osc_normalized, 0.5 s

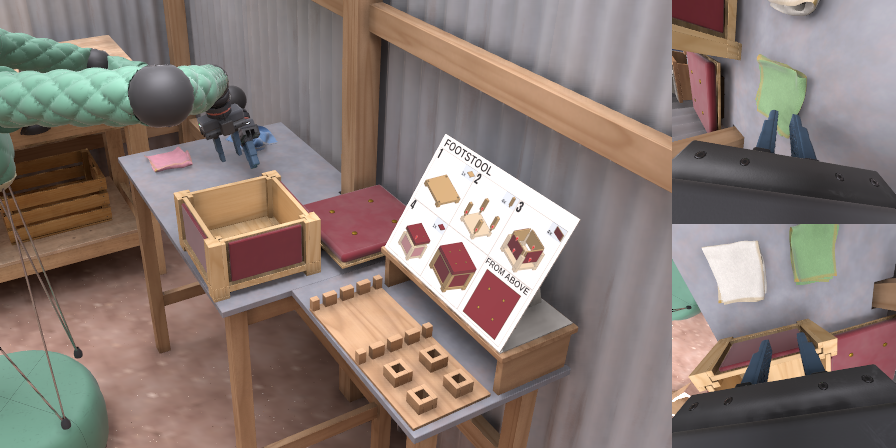R 678 -263 211, 17 0 -98, 98 -1 17, 36. L 825 -70 59, 0 -70 -71, 0 71 -70, 18. Base. Camera 43 -1941 1103, 42 74 -53, 87 -49 1

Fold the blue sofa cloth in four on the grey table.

[-0.001, 0.002, 0.001, 0.000, 0.000, 0.000, 0.34, 0.043, 0.175, 0.193, 0.255, -0.008, -0.015, 0.53, 0.000, 0.000, 0.000]
